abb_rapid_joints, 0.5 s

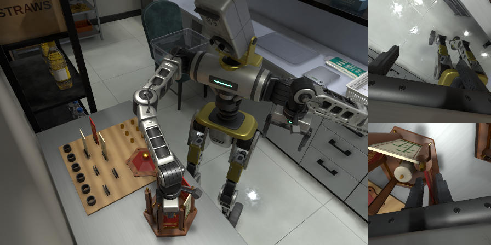R joints 88 -2 -100 51 -85 81 -70, 536 20 160, 0 0 -100, 84 54 0, 24. L joints 109 81 -69 143 125 -110 69, 220 271 354, 0 0 -100, 0 -100 0, 110. Torso joints 471. Base. Camera 925 259 1010, -65 -33 -69, -48 88 3
T_ROB_R: MoveAbsJ [88.0,-1.6,-99.7,51.1,-85.4,81.3,-69.9], vmax, fine, tool0;
T_ROB_R: g_MoveTo 24.1;
T_ROB_L: MoveAbsJ [108.7,81.0,-68.7,142.8,125.1,-110.2,68.9], vmax, fine, tool0;
T_ROB_L: g_MoveTo 110.0;
Set_torso [471.1];
Set_base [0.0,0.0,0.0];

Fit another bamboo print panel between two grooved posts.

T_ROB_R: MoveAbsJ [95.8,6.2,-99.4,62.3,-80.7,84.9,-63.5], vmax, fine, tool0;
T_ROB_L: MoveAbsJ [110.5,80.8,-70.3,142.7,125.4,-110.2,69.1], vmax, fine, tool0;
Set_torso [470.0];
Set_base [-0.1,0.0,0.0];
